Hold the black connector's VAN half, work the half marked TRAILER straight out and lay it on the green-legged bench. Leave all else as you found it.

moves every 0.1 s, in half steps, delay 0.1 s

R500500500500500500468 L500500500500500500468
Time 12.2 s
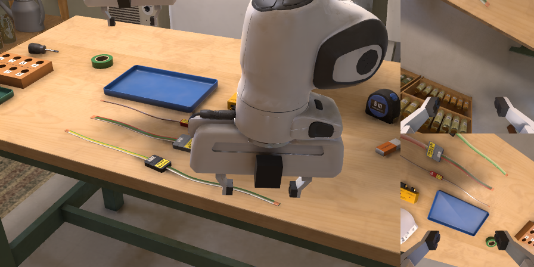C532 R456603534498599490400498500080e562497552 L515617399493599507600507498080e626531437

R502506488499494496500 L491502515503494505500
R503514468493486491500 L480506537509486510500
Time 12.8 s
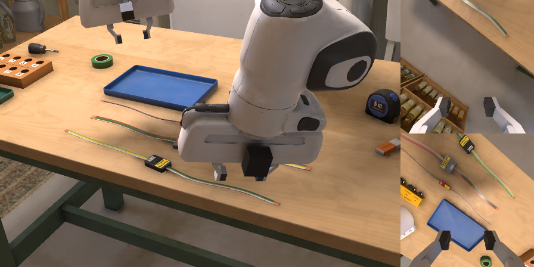C532 R458609521513598483403509479048e550494554 L507619414477596516596519520048e626530439

R506544426479466482500 L453524589529466521500
R506546428477466482500 L453522589531468521500
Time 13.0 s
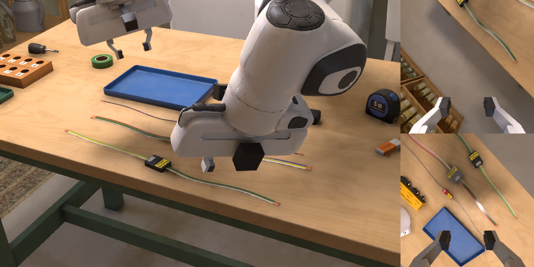C532 R458613513523595479408514464048e540493556 L502622424467592522591524535048e625531440

R508548430475468482500 L453526587531468519500
R507550432473468481500 L453528587534470518500
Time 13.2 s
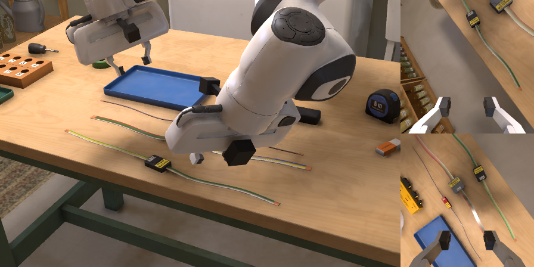C532 R459618505533591474414517451048e528494556 L497624433457586528583526549048e623533441

R507554436472468483500 L453530587536472518500
R507556436470470485500 L453532585537472518500
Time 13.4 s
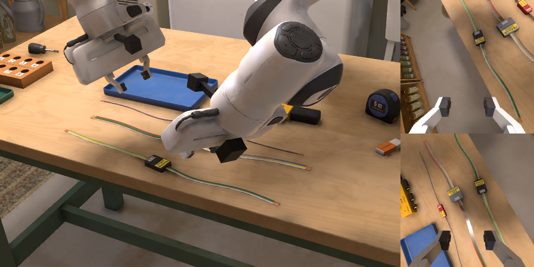C532 R460624498542585470423517439048e516497557 L492627443448579533575524561048e621537442

R506558440468472485500e393556507 L453534585540474517500
R505562444468474485500e393566509 L456538584540476517500
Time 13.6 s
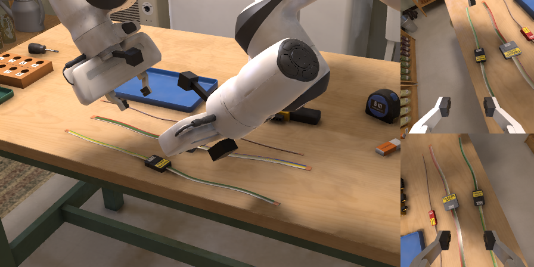C532 R461630491551579467431514429048e504502556 L487631453439570538567518572048e618543442

R504558452470476487500 L459536574536480514500
R505550458471480489500 L466534559533484512500
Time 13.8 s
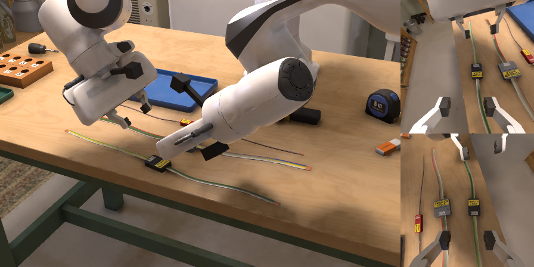C532 R461637485559572463440509420048e493509557 L482635462432561542559510580048e615552441

R501538472479488492500 L475524538525488510500
R501524484488494496500 L486518522515492507500
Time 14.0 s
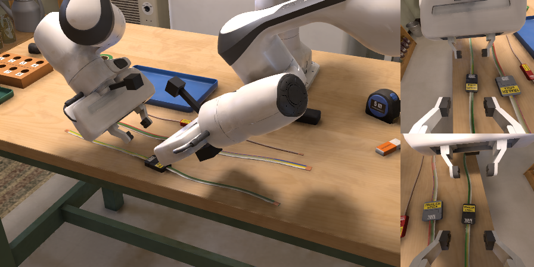C532 R462642481564566461446503416048e484517557 L479638468428553544554503584048e613560441

R499510494494498499500 L492506509508496503500
L498504502
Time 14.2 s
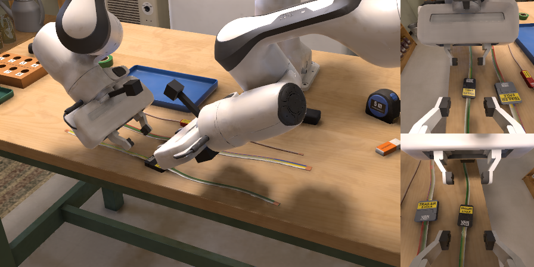C532 R462644479566564460448501415048e481520557 L477640470426550545552500586048e612566441

hold
hold
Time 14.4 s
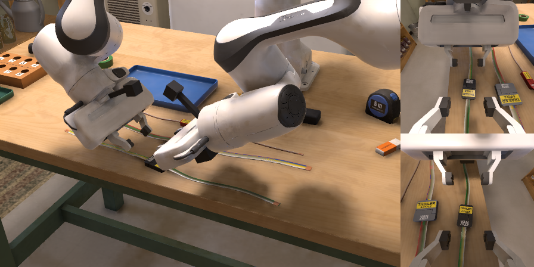C532 R462645480566564460448500415048e480521557 L477640470426550545552500586048e612567441

R502502498
R511514496500504500500 L500506502500502500500
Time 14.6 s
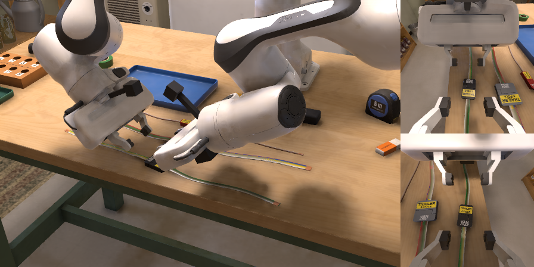C532 R462645480566564460448500415048e480521557 L477640470426550545552500586048e612567441

R521526495500506500500 L502510502500504500500
R525534494500508500500 L504514503
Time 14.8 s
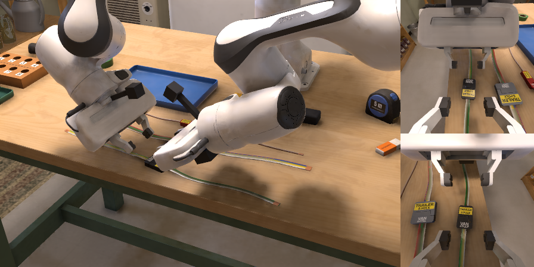C532 R463647479565564459446500416048e480521557 L477641470426550546553500585048e612567441

R519534493500508500500 L502512500500502502500
R513532496500508500500 L502510502502504500500
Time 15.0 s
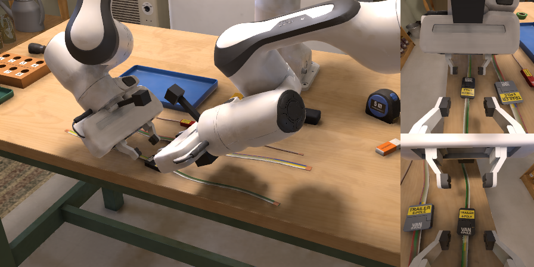C532 R466650478564564457444500417048e479523557 L478642471427550546554500584048e612568441

R508526499 L500506500
R504516499500504502500 L500504500
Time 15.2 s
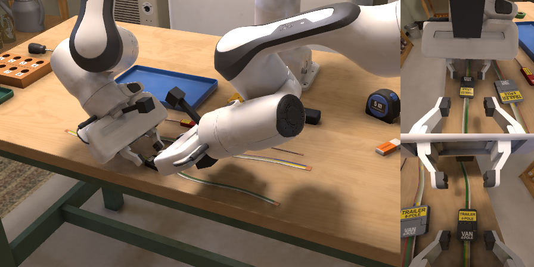C532 R467654478563564455442500419048e477525556 L478643471427549548555500584048e612569440

R500510498 L502504502
hold
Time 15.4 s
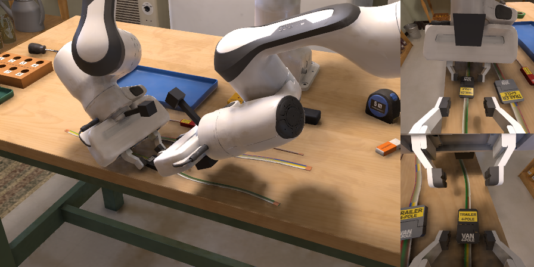C532 R468655478562564454441500420048e476526556 L478644471427549548555500584048e612569440

R500500500
hold
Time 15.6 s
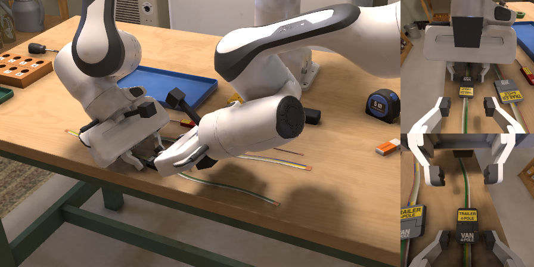C532 R468656478562564454441500420048e476526556 L478644471427549548555500584048e612569440

hold
R500500500500500500460
R502500498500500500460
R502500498500500500460
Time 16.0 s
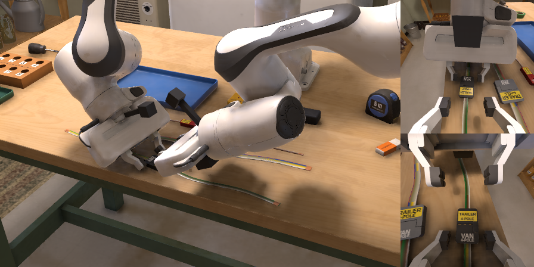C532 R468656478562564454441500420048e476526556 L478644471427549548555500584048e612569440

R500500500500500500460
R500500502500500500467
